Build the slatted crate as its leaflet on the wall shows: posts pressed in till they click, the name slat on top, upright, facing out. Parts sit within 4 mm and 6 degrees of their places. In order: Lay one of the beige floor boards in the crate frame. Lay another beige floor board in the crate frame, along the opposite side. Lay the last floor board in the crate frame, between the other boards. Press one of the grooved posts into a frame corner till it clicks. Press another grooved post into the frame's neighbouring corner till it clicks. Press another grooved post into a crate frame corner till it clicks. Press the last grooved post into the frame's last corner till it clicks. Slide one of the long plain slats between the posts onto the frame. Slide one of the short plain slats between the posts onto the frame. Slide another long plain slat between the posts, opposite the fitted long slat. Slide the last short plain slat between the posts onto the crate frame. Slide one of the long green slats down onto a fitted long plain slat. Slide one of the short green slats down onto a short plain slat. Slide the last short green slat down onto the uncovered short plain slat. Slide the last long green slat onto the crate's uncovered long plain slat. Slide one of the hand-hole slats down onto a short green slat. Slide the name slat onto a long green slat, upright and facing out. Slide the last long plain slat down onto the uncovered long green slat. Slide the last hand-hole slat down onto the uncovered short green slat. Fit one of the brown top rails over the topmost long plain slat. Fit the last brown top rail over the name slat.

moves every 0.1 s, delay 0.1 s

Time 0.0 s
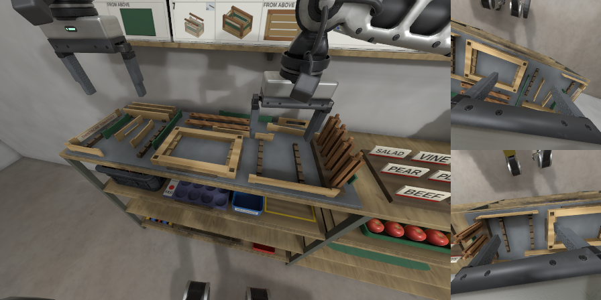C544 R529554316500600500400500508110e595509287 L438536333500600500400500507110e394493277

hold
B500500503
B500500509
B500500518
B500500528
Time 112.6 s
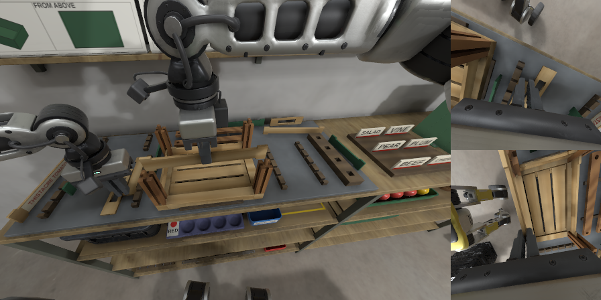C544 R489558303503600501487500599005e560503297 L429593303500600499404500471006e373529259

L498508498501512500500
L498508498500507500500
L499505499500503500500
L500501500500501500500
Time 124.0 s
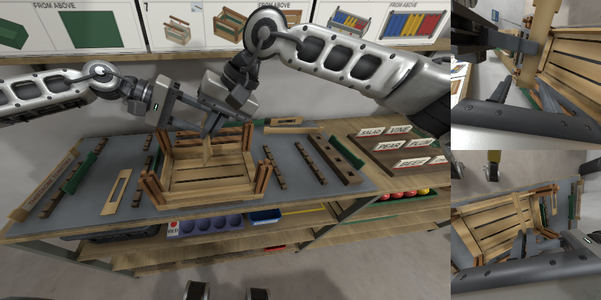C544 R487556319451587494414451488005e580525298 L485555335586550511451587493056e384530281

L497498499
L490495499
L483492497500500501500
L477491496498501503500
R502497500 L474495493495502506500
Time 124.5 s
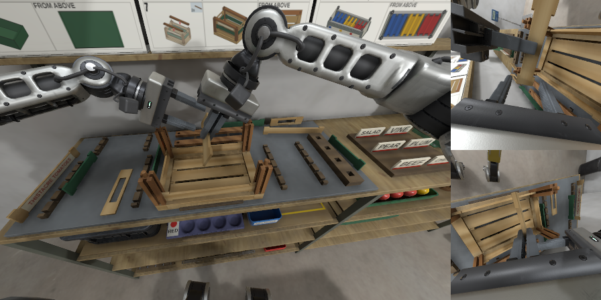C544 R487556319451587494414451488005e580525298 L481553335586550511450586493056e382529278

R507493502500500498500 L473501490492503509500
R515492504501500494500e504487497 L472506487490504511500
R523494506502500490500e504482496 L471509486490505513500
R530497508502500487500 L469511485489505514500
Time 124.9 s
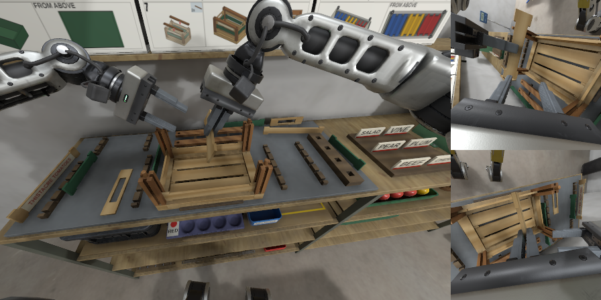C544 R491554320455589495412454488005e581522297 L469553330579561502439578487056e380527274

R536499511503501484500 L468512484489505514500
R538501512504501483500 L467512484490505514500e499493497
R538502511503500483500 L466512484490505515500
R535503510503500484500 L466512483490505515500
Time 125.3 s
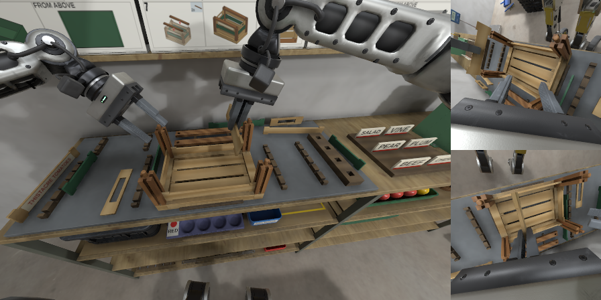C544 R506553324476597500404476487005e583515295 L455558323564575485424561480056e379525272

R530504509503501485500 L466512483490505515500
R521507507502501489500 L466511483491505515500
R511510504501500494500 L466511484491505515500
R505510502501500497500 L467510485491505515500
